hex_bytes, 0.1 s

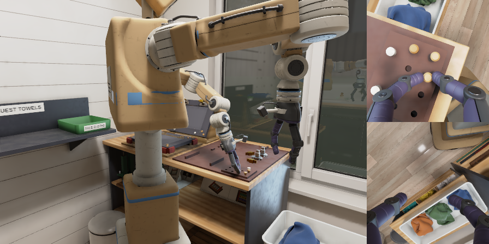R 282 219 650, 0 100 0, -17 0 99, 61, tips 0 -39 146, 0 38 147. L 242 414 1015, 35 93 -12, -31 0 -95, 10, tips 0 13 146, 0 -13 146. Base. Camera 1310, 0 19 98, 100 0 0

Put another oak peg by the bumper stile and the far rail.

80080080080080080084E8008008008008008008268057B47ED7F7802FFF80080080080081B7EF800800800
